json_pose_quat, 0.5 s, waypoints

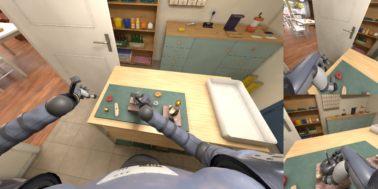R 507 -18 116, 46 47 -75, 72 -69 0, 45, tips 15 6 125, 15 87 126, 6 44 63, -10 41 57, -22 40 51. L 499 241 234, 45 -45 -77, -71 -71 0, 24, tips 16 -20 106, 17 -74 108, 6 -43 74, -10 -40 66, -21 -39 60. Base. Head -5 53. Camera 124 -6 684, 60 -5 -80, -9 -100 0
{"right": {"position": [0.507, -0.018, 0.116], "rotation": [0.137, -0.861, -0.366, -0.327], "gripper": 0.045, "thumb": [0.015, 0.006, 0.125], "index": [0.015, 0.087, 0.126], "middle": [0.006, 0.044, 0.063], "ring": [-0.010, 0.041, 0.057], "little": [-0.022, 0.040, 0.051]}, "left": {"position": [0.499, 0.241, 0.234], "rotation": [0.132, 0.869, -0.359, 0.314], "gripper": 0.024, "thumb": [0.016, -0.020, 0.106], "index": [0.017, -0.074, 0.108], "middle": [0.006, -0.043, 0.074], "ring": [-0.010, -0.040, 0.066], "little": [-0.021, -0.039, 0.060]}, "base": [0.000, 0.000, 0.000], "head": [-0.088, 0.929]}

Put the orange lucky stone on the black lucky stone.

{"right": {"position": [0.499, -0.047, 0.150], "rotation": [0.147, -0.845, -0.409, -0.313], "gripper": 0.048, "thumb": [0.015, 0.004, 0.125], "index": [0.015, 0.090, 0.126], "middle": [0.006, 0.044, 0.074], "ring": [-0.010, 0.040, 0.064], "little": [-0.021, 0.039, 0.058]}, "left": {"thumb": [0.016, -0.020, 0.107]}, "head": [-0.087, 0.929]}
